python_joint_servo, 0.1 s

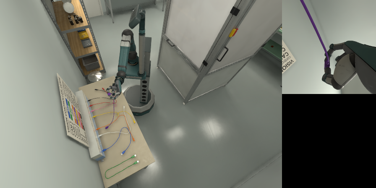R joints -87 15 105 -44 -111, 132 675 526, 60 69 40, -71 69 -13, 3, tips 16 33 107, 28 57 108, 7 45 62. Torso joints 621. Base. Camera -131 1138 1283, 4 -54 -84, -100 -9 1
arm.servo_j([-1.519, 0.268, 1.834, -0.773, -1.932])
arm.gripper.move(0.003)
arm.move_thumb(0.016, 0.033, 0.107)
arm.move_index(0.028, 0.057, 0.108)
arm.move_middle(0.007, 0.045, 0.062)
torso.move(0.621)
base.move(0.000, 0.000, 0.000)

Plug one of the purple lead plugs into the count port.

arm.servo_j([-1.554, 0.207, 1.957, -0.764, -1.857])
arm.gripper.move(0.000)
arm.move_thumb(0.020, 0.046, 0.099)
arm.move_index(0.021, 0.046, 0.101)
arm.move_middle(0.007, 0.044, 0.063)
